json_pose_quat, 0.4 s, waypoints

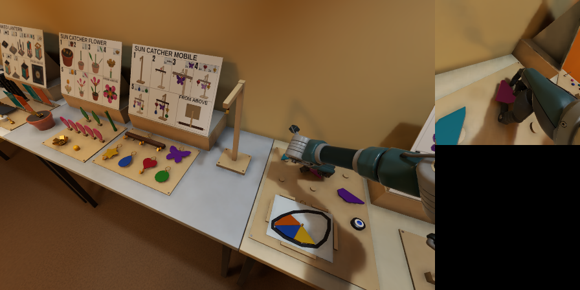R 683 -146 1, 22 -6 -97, 42 -89 15, 29, tips 16 16 107, 16 78 107, 6 43 74, -10 40 66, -22 39 59. Base. Camera 129 30 571, 66 28 -70, 40 -92 0
{"arm": {"position": [0.683, -0.146, 0.001], "rotation": [0.055, 0.968, 0.225, 0.098], "gripper": 0.029, "thumb": [0.016, 0.016, 0.107], "index": [0.016, 0.078, 0.107], "middle": [0.006, 0.043, 0.074], "ring": [-0.010, 0.040, 0.066], "little": [-0.022, 0.039, 0.059]}, "base": [0.000, 0.000, 0.000]}

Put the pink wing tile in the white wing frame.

{"arm": {"position": [0.683, -0.147, -0.001], "rotation": [0.059, 0.968, 0.221, 0.099], "gripper": 0.020, "thumb": [0.017, 0.021, 0.107], "index": [0.017, 0.070, 0.108], "little": [-0.021, 0.039, 0.059]}}
